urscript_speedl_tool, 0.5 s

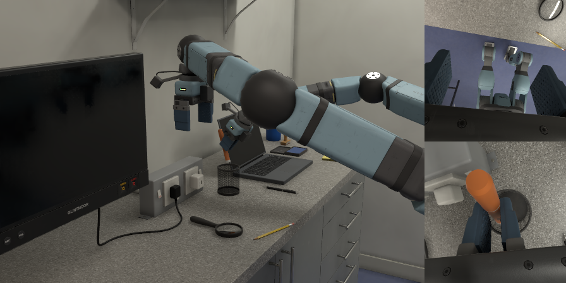R 49 469 1771, -51 82 27, 59 10 80, 15. L -46 270 1248, 0 100 0, 51 0 86, 94. Camera 648, 0 25 97, 100 1 0

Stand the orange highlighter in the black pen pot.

speedl(in_tool([0.006, 0.006, 0.015, -0.04, 0.05, -0.20]), a=5) # right
rq_move(255) # right
speedl(in_tool([0.000, 0.000, 0.000, 0.00, 0.00, 0.00]), a=5) # left
rq_move(0) # left
